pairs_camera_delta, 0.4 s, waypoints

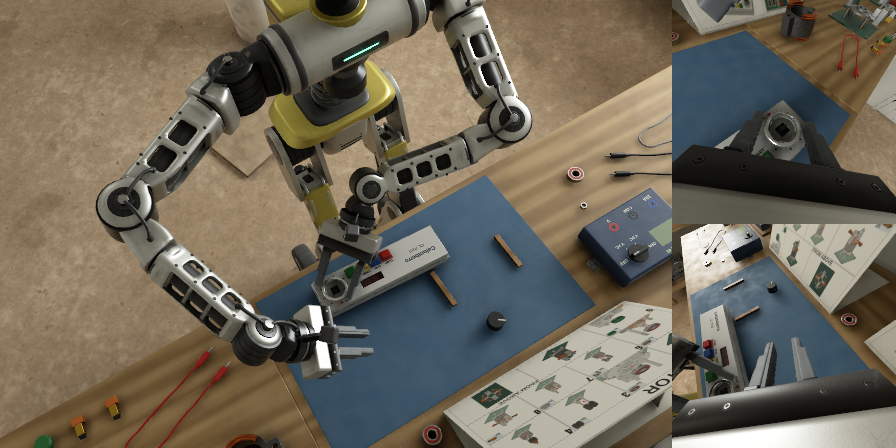R 47 207 992, 80 14 58, 18 87 -47, 22. L -1 121 1120, -29 93 24, -90 -35 26, 56. Base. Camera 1958, -9 -46 -89

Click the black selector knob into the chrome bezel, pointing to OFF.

R: position x=-15 y=-5 z=-18 | L: position x=+32 y=-10 z=-37 rotation rx=+0.1 ry=+0.5 rz=+1.0 | base forward=+0 left=+0 turn_left=+0.0
